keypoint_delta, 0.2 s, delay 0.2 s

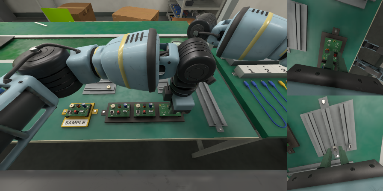R 187 360 374, 0 100 0, -1 0 100, 23. L 104 347 189, 0 100 0, 3 0 -100, 11. Base. Head 0 54. Camera 399, 0 81 58, 100 0 0

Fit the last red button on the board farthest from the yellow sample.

R500508500 L500511500500500505500500496 B500500500
